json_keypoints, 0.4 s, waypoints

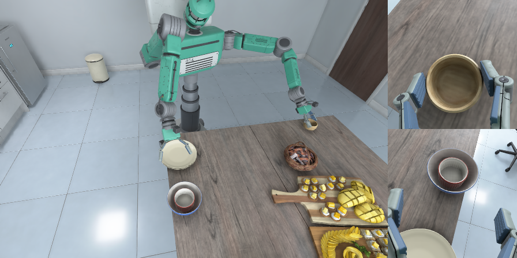R 623 -436 174, 71 -17 -68, -23 -97 0, 114. L 716 478 44, 71 19 -68, 25 -97 0, 75. Base. Camera 1117 -658 860, -61 39 -69, 52 86 2
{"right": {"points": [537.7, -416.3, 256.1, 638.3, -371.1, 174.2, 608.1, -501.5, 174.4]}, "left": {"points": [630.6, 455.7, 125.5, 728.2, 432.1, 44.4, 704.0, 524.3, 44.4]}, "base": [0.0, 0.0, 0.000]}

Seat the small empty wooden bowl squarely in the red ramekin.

{"right": {"points": [537.6, -416.3, 256.0, 638.3, -371.1, 174.1, 608.0, -501.5, 174.4]}, "left": {"points": [569.0, 432.8, 262.7, 661.2, 403.3, 181.3, 652.2, 482.8, 181.6]}}
